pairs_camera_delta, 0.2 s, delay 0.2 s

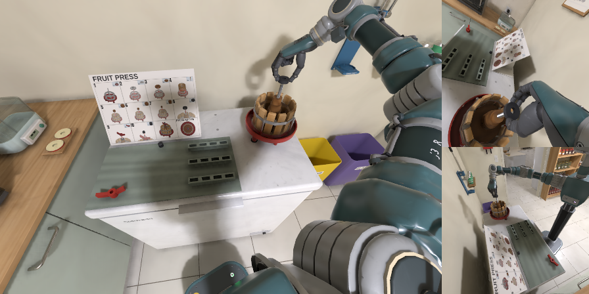R 232 -255 608, -1 63 78, -95 -24 19, 32, tips 15 22 124, 24 70 125, 6 69 125, -10 42 56, -22 41 51. Base. Camera 596, 0 -63 -77

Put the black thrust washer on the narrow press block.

position x=-1 y=+2 z=+5 rotation rx=+0.0 ry=+0.1 rz=+0.0 grip=-15 thumb thumb_x=+2 thumb_y=+21 thumb_z=-5 index index_x=-2 index_y=-12 index_z=-3 middle middle_x=+0 middle_y=-10 middle_z=-3 ring ring_x=-1 ring_y=+0 ring_z=+0 little little_x=+1 little_y=-1 little_z=+1 | base forward=+0 left=+0 turn_left=+0.0
